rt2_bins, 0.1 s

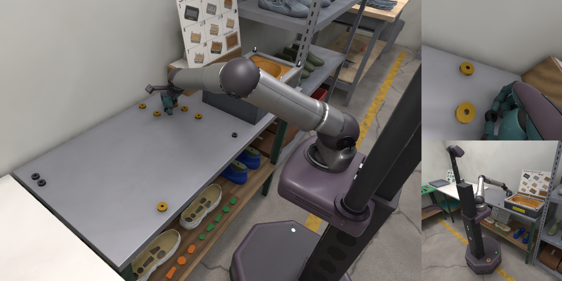R 704 43 816, 0 0 -100, 87 -50 0, 10, tips 18 28 106, 18 61 108, 7 43 74, -10 41 66, -22 39 59. Base. Camera 0 777 1509, 42 -65 -64, -81 -59 7

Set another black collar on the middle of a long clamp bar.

0 128 128 128 128 128 128 243 128 128 128 128 128 128 128 128 128 128 128 128 128 128 127 128 128 128
